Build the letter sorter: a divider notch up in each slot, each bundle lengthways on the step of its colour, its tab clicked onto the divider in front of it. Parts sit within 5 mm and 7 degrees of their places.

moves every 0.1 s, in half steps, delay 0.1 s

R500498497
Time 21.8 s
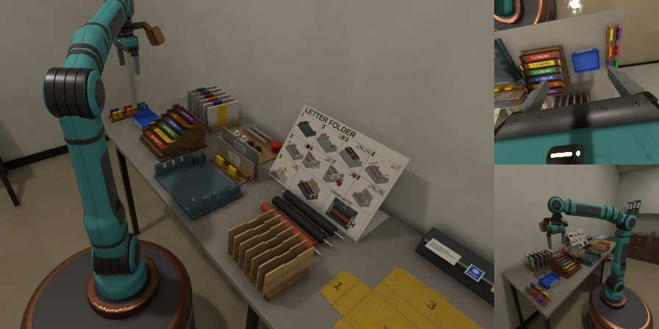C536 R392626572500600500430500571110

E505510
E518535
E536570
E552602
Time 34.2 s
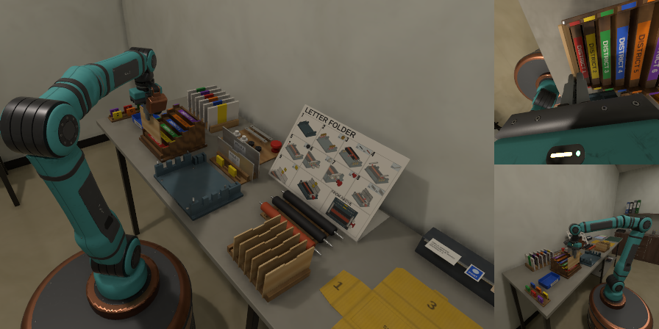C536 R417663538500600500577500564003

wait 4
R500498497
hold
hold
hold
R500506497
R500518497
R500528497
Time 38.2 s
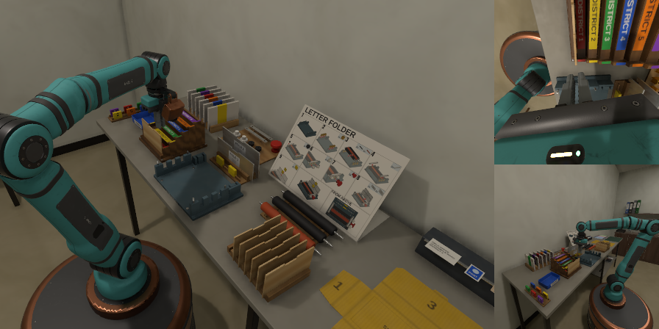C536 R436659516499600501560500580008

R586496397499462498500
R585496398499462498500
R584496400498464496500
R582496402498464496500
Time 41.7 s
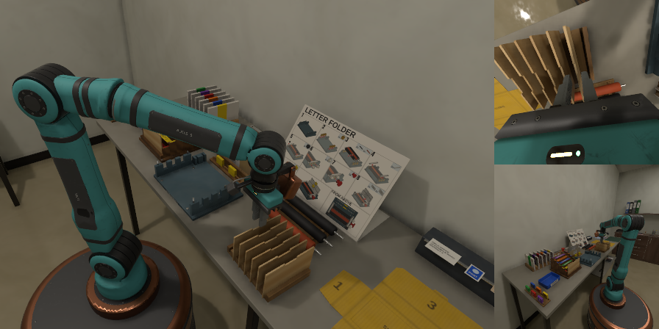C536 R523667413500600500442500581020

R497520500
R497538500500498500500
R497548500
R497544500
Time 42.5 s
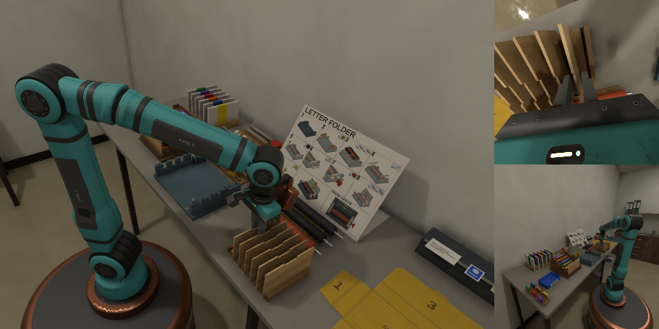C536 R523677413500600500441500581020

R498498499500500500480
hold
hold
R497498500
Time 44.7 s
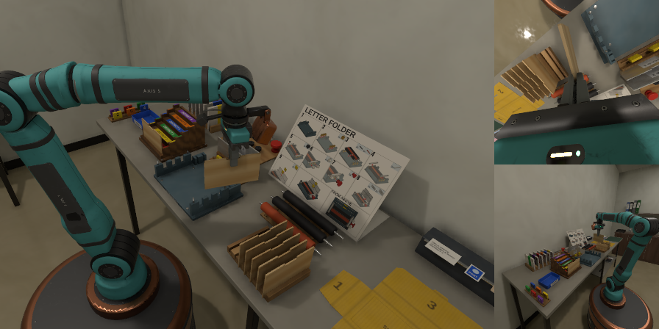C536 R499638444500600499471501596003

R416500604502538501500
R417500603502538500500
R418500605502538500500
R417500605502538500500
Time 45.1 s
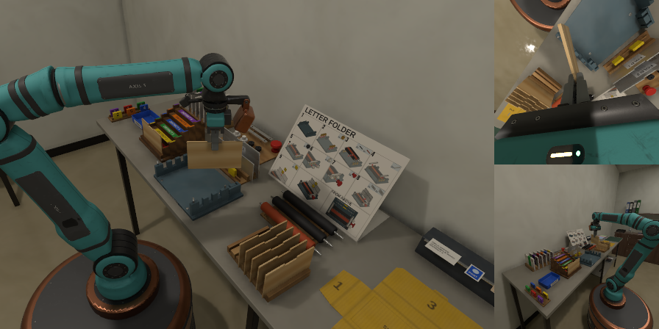C536 R485638463500600499494501600003

R417500603502538500500
R417500604502538500500
R417500604502538502500
R417500606502536502500
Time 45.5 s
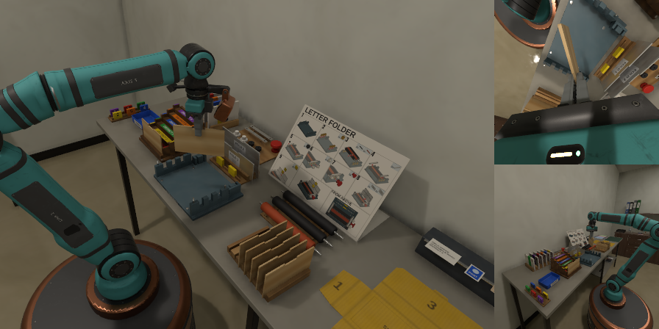C536 R470638481501600499517501599003

R417500606502536502500
R417500605502538502500
R418500607502538501500
R419500607501538502500
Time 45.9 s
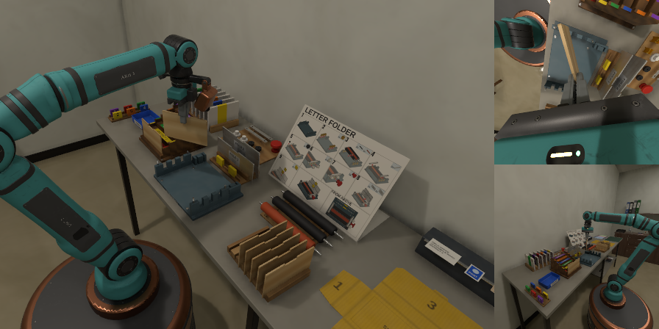C536 R456638499501600500539500592003

R417500607501538502500
R416500606501538502500
R417500604501538502500
R418504605501536502500
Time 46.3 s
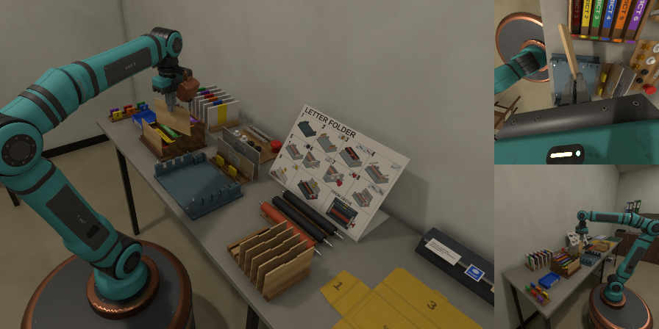C536 R441638518501600499559500581003

R418510604501536502500
R419520603501532502500
R425542593501526501500
R437564578501518501500
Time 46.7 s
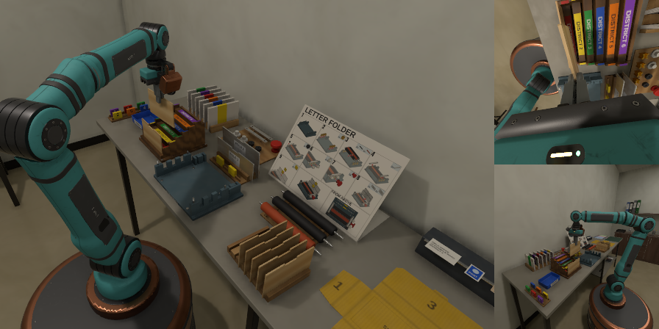C536 R427641536501600499574500568003

R460582550
R482586524
R496572505502502501500
R500550500
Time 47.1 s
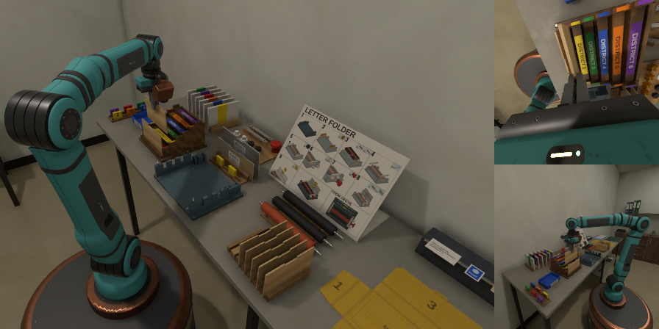C536 R422656543500600499577500564003

R500524497
hold
hold
hold
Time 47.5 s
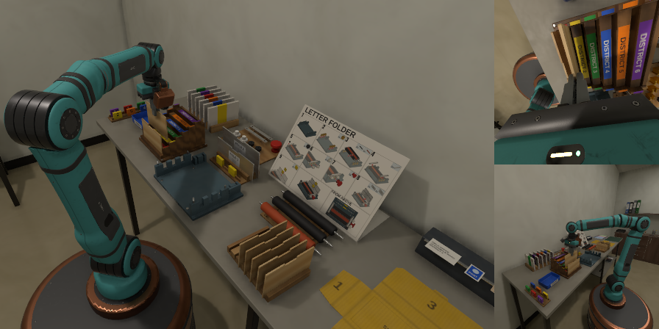C536 R422659542500600500577500564003

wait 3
R500498497
hold
hold
R503508497
R503518497
R501528496
R500530497
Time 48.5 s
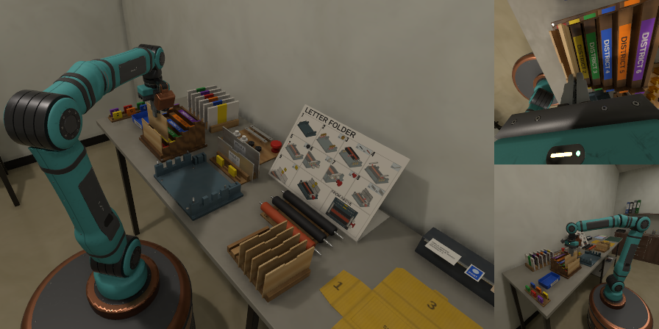C536 R423662542500600500577500564003

R498528499
R500524500
R500522500
R501520498
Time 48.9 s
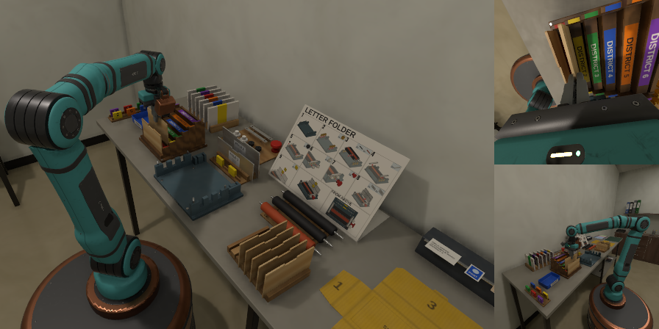C536 R423667542500600500577500564003

R500520497
R500520497
R498520499
R498516499
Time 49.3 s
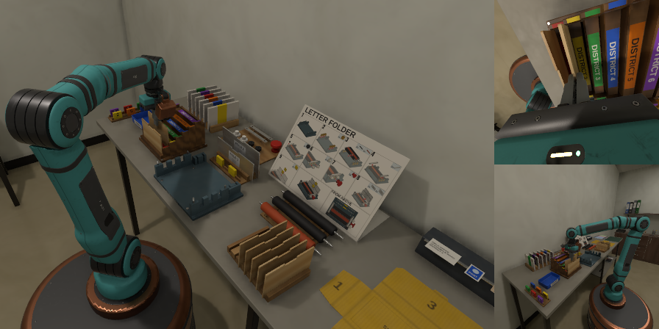C536 R423671542500600500577500564003

R498510499
R500506497
hold
hold
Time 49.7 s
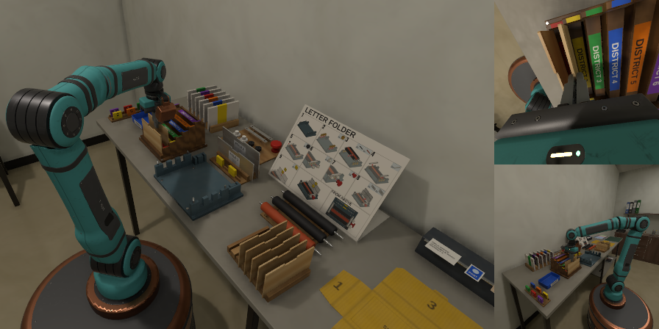C536 R423673542500600500577500564003

hold
R498498499500500500510
R498498499501500498506
hold
hold
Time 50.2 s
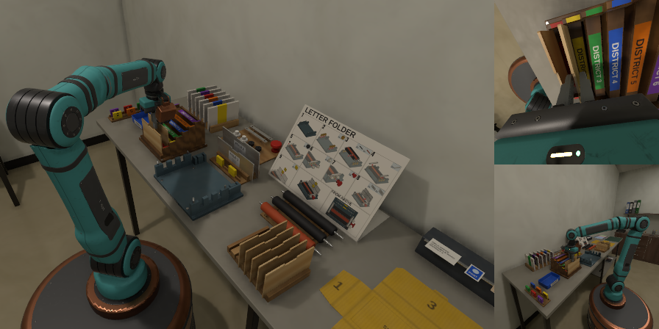C536 R423673542500600500577500564008

R500488497
R500472497
R510450485500498500500
R528432463500494500500
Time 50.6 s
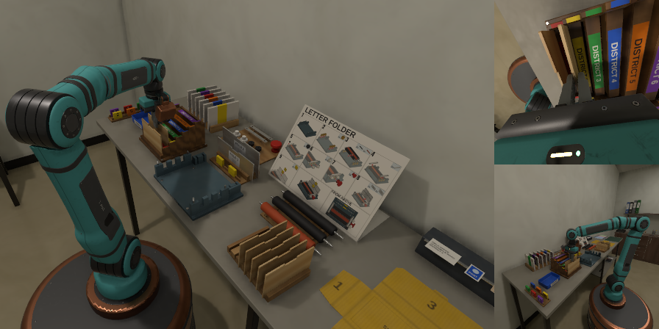C536 R423670542500600500577500564008

R550430435500486500500
R564444413500478500500
R575464398500472500500
R580482394500468500500
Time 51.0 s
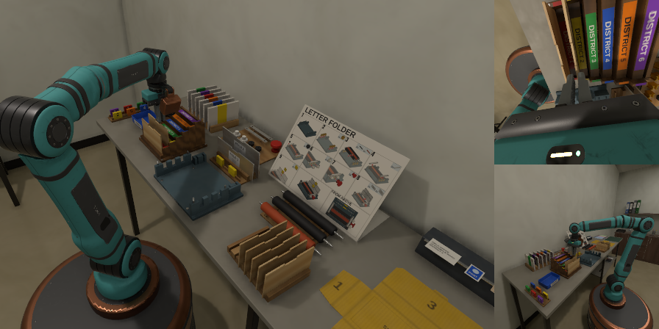C536 R432660531500600500571500571008

R582490392500464500500
R582496390499462498500
R583496391499462498500
R583498391499464498500
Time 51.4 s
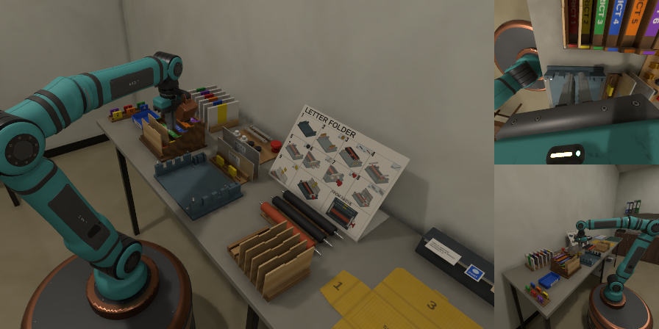C536 R446658512499600501553500585008

R582498391499464498500
R581498392498464496500
R579498394498464496500
R580498396499464496500
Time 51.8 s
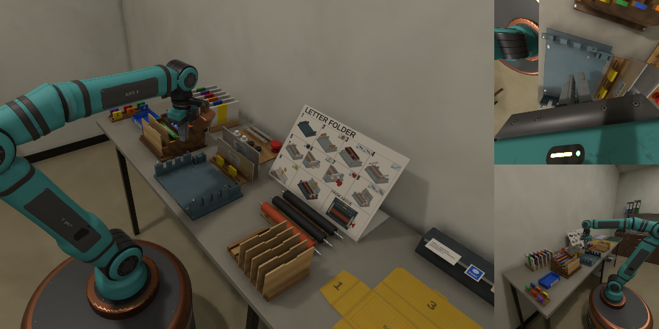C536 R461657493499600501534499594008

R580498396499464498512
R580498396498464499500
R580498396498466498500
R581498393498464498500
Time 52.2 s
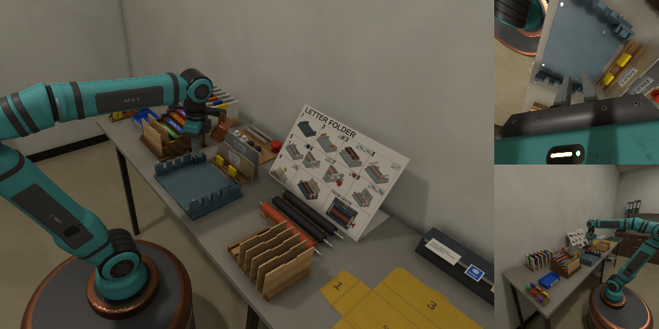C536 R475657475499600501512499599020

R582498392498464498500
R583498390498462498500
R584498391498464498500
R584498390498462498500
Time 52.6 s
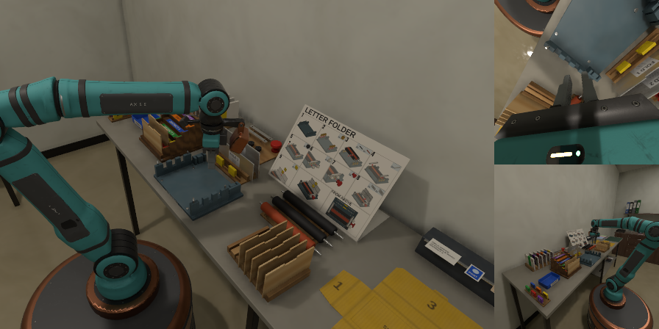C536 R489657457499600501490499599020

R585498390498462498500
R585498390498462498500
R585500389498464500500
R585500388498464499500
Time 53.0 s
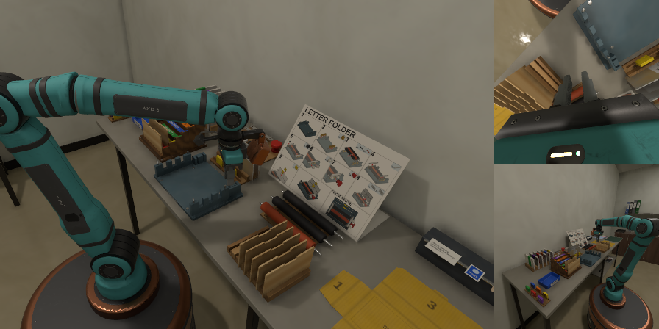C536 R504656438500600501468499595020

R583504390498464499500
R583510390498466499500
R579522396498470499500
R567540411498478499500
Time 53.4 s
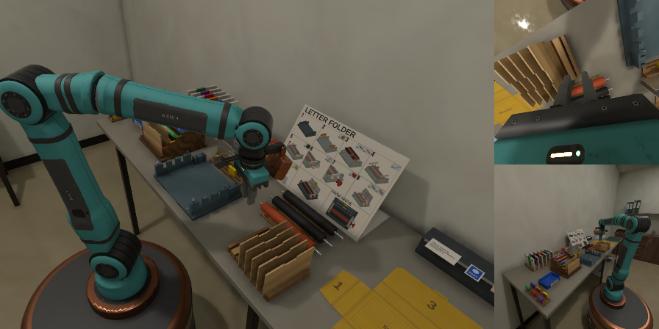C536 R519657419500600501449499586020

R550550432498486499500
R530548460
R513536482498496499500
R502518494
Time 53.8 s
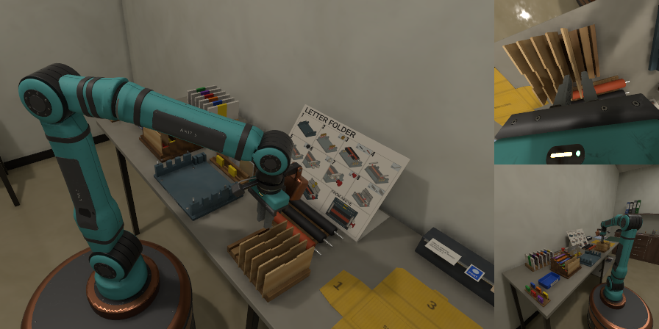C536 R527666407500600501442499581020

R498506499
hold
hold
hold
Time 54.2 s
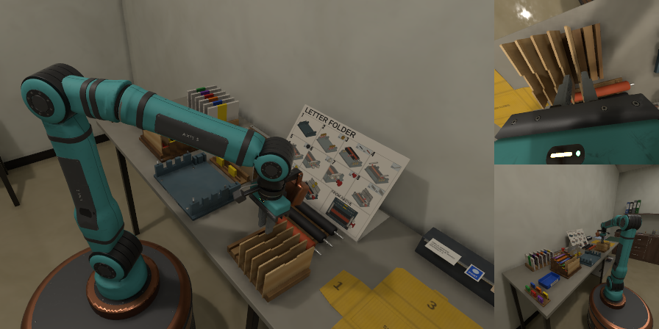C536 R528667407500600500441500581020

hold
hold
R496498502
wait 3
R508500486
R517504473
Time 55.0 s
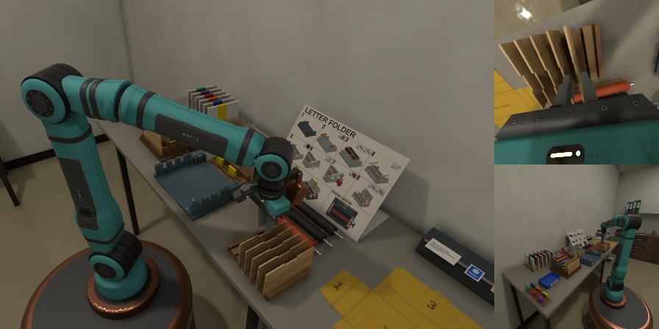C536 R528667407500600500441500581020

R522522467
R517540473
R509550484
R503546492
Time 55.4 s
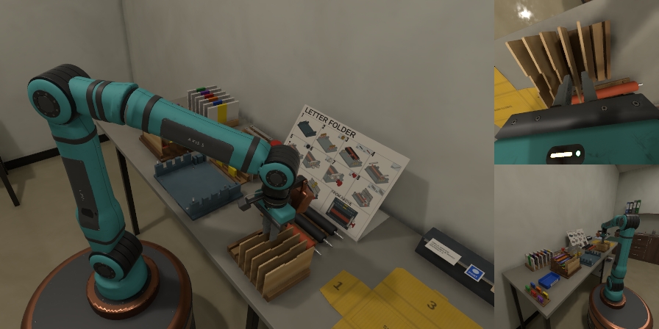C536 R531672402500600501441499581020

R498530499
hold
hold
hold
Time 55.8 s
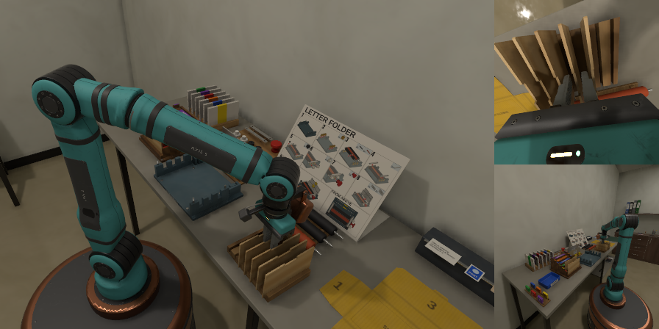C536 R532678402500600500441500581020

R497498500500500500480
hold
hold
hold
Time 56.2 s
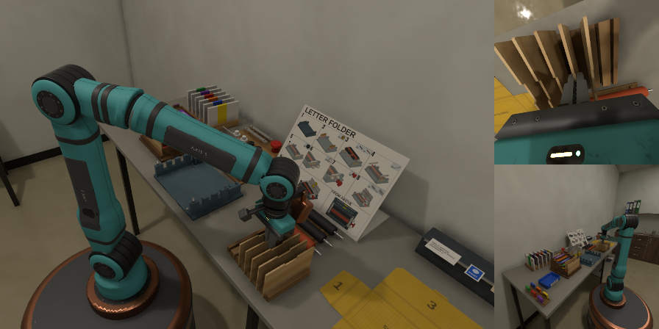C536 R532678402500600500441500581003

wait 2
R498482499
R498462499
R498430499
R497402500
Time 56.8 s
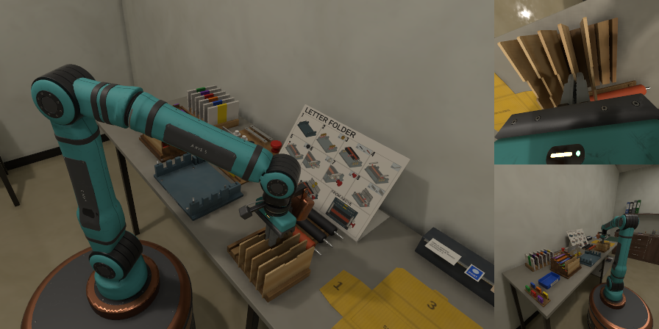C536 R532672402500600500441500581003

R497380500
R495370504
R485374517500502500500
R471388536500506500500
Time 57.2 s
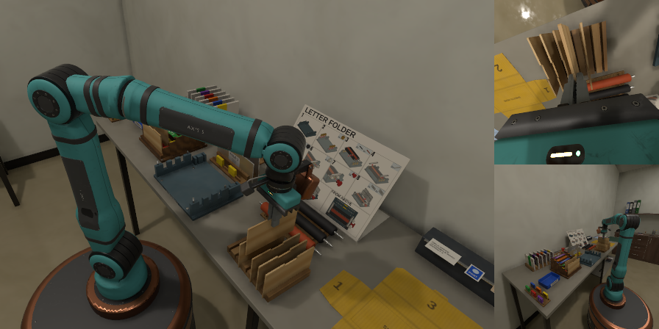C536 R531651402500600500441500581003

R450416565500512500500
R435444589500520500500
R422470604500526500500
R419486609500532500500
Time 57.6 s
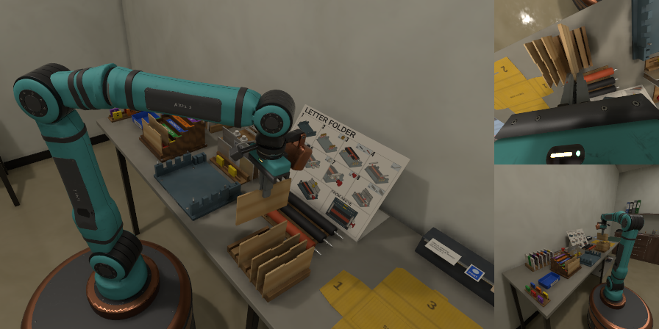C536 R523640414500600500448500586003

R418496610502534501500
R418500611502536501500
R418502610502536501500
R419500612502536501500
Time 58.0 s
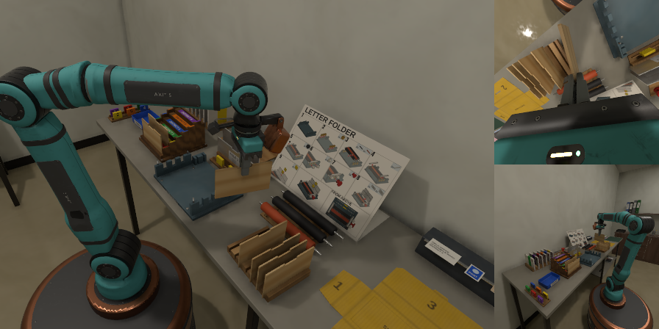C536 R507639436500600499470501595003

R418502612503536499500
R420502611502536500500
R419502610502536500500
R419502612502536500500
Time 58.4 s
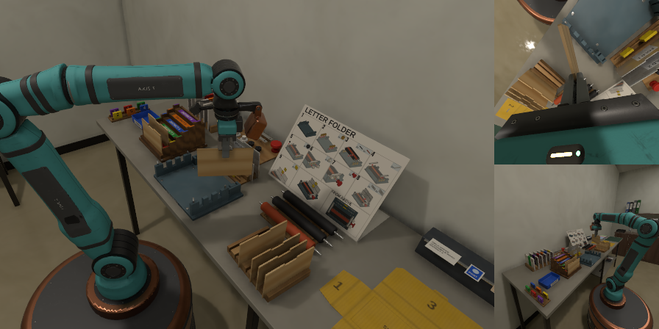C536 R493639456500600499491501600003

R420502612502536500500
R419500612502536500500
R421500610502536500500
R421502611502536502500
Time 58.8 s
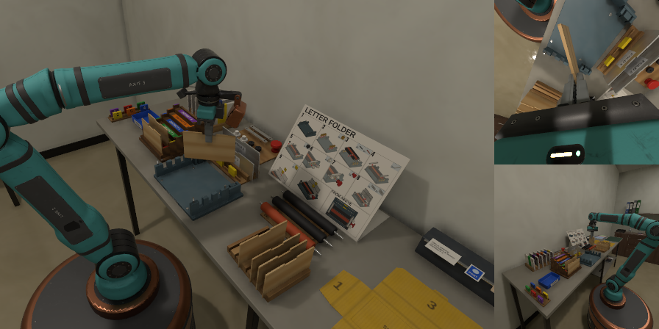C536 R479640475501600499513501599003

R420502612502536502500
R420502613502536502500
R419502613502536501500
R420502613503536501500
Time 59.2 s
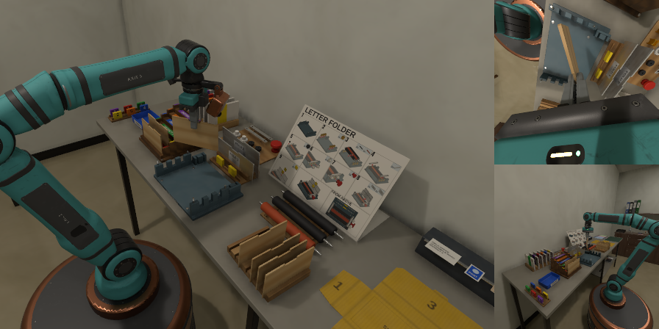C536 R465640495501600499535500594003

R420502613503534501500
R421502613501534502500
R418502613501536502500
R419504613501536502500
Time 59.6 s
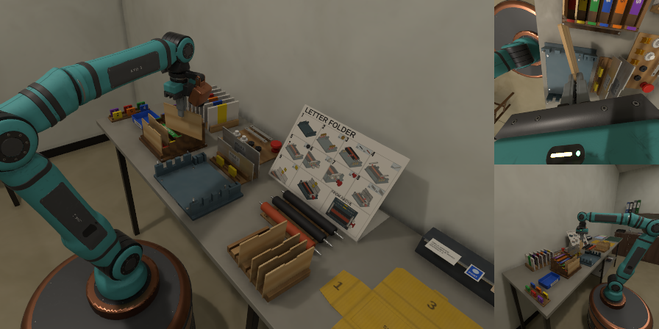C536 R451640515501600499554500584003

R418506612501536502500
R419510613501534502500
R420518611501532502500
R424532604501526501500
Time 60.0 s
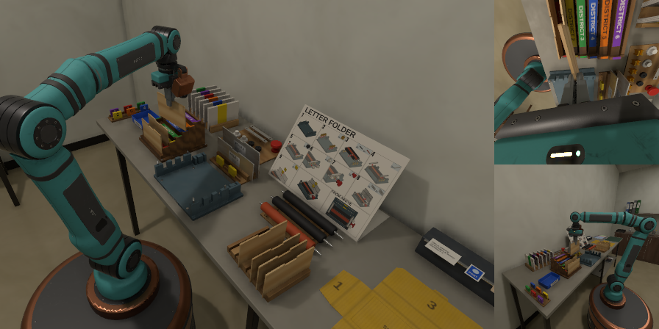C536 R437642535501600499571500571003

R439552583501518501500
R456566560501510501500
R477562533
R491546513502502501500
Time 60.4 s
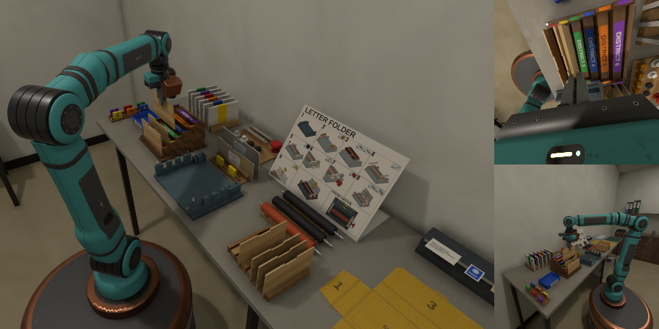C536 R428652547500600499576500564003

R499524502
hold
R500500497
hold
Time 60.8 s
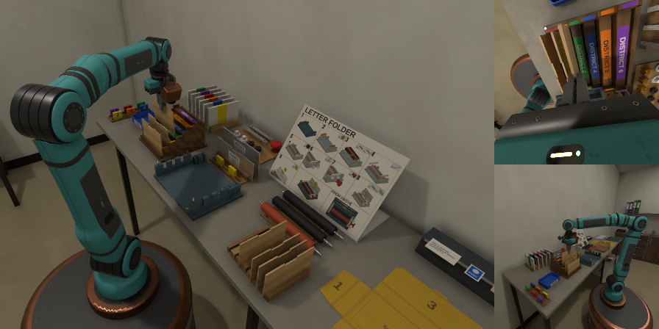C536 R428656547500600500577500564003

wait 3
R500498497
R501498496
hold
R500498497
hold
hold
R500508497
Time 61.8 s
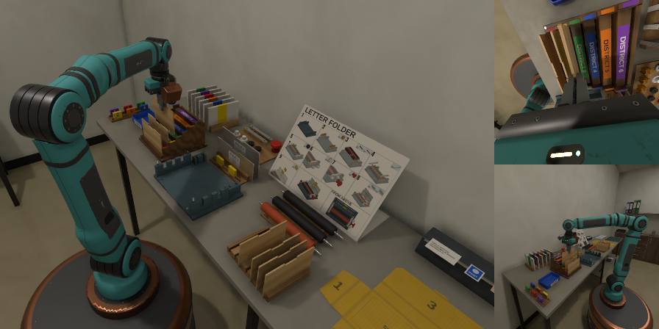C536 R428656547500600500577500564003

R500518497
R500528497
R498530499
R498528499
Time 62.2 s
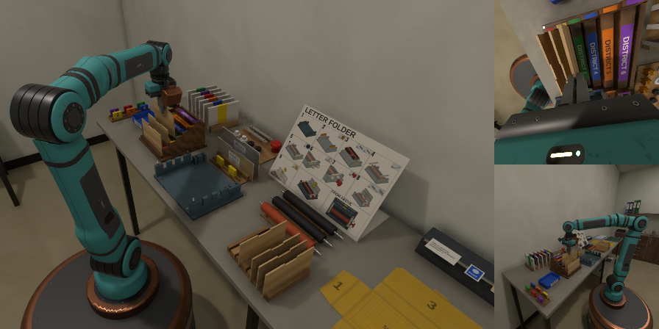C536 R428659547500600500577500564003

R500524500
R501522498
R501520498
R500520497
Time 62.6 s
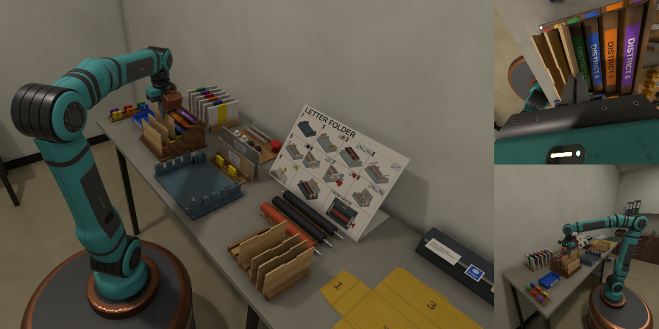C536 R429665547500600500577500564003

R500520497
R498520499
R498516499
R498512499
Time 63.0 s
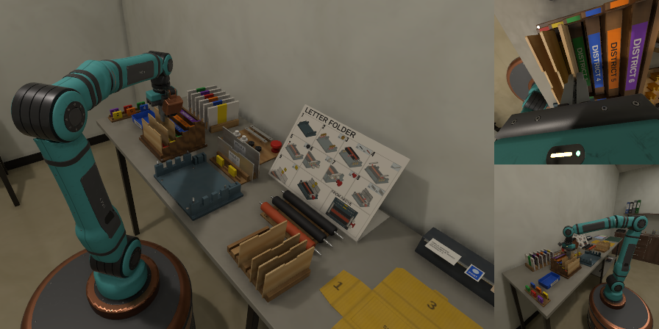C536 R429669547500600500577500564003

hold
R500502497
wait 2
R500498497500500500510
R500498497500500500506
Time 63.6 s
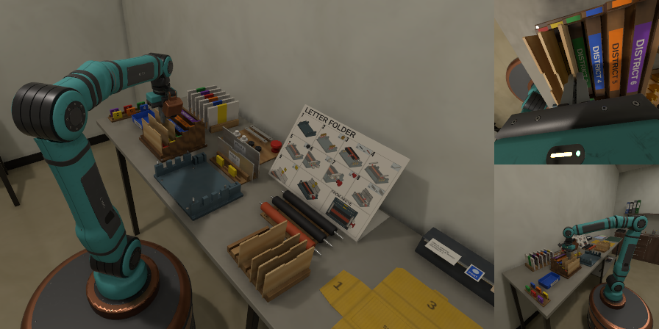C536 R429670547500600500577500564003

hold
hold
R498488499
R500472497
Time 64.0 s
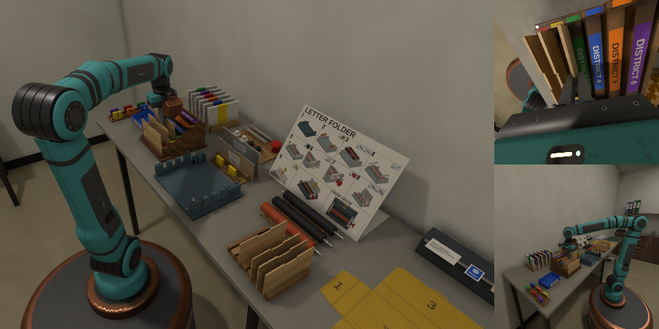C536 R429670547500600500577500564008

R510450485500498500500
R528432461501494498500
R547430432501488498500
R562446406500482500500
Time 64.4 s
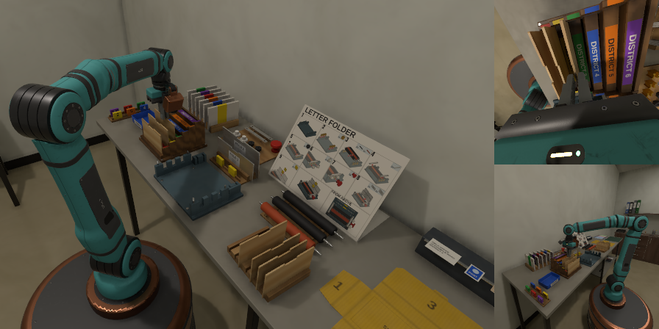C536 R431661544500600500575500566008

R573468394500474500500
R578484389500470500500
R579494387500466500500
R578498386499466498500
